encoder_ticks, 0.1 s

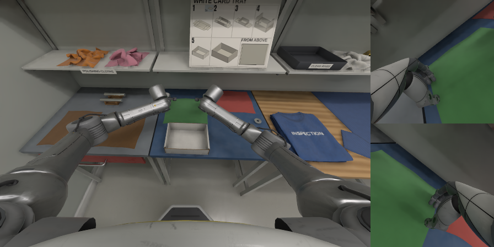R joints 45 24 -45 79 18 -70 53, 774 -135 34, 3 -1 -100, 100 -3 3, 38, tips 14 24 135, 25 78 136, 6 77 135, -12 78 131. L joints 54 32 -63 79 29 -62 63, 781 122 34, 3 0 -100, -100 4 -3, 37, tips 14 -24 134, 25 -77 135, 7 -77 135, -11 -79 131. Torso joints 715. Base. Head 0 50. Camera 134 0 629, 64 0 -77, 0 -100 0
2566,2321,1533,2950,2256,1246,2649,38,14,24,135,25,78,136,6,77,135,-12,78,131,2667,2408,1329,2952,2377,1345,2763,37,14,-24,134,25,-77,135,7,-77,135,-11,-79,131,715,0,0,2048,2049,2617

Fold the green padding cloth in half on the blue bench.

2565,2317,1531,2935,2254,1259,2647,38,15,24,135,25,78,136,6,77,135,-12,78,131,2665,2400,1327,2938,2373,1353,2763,37,14,-24,134,25,-77,135,7,-77,135,-11,-79,131,715,0,0,2048,2050,2617
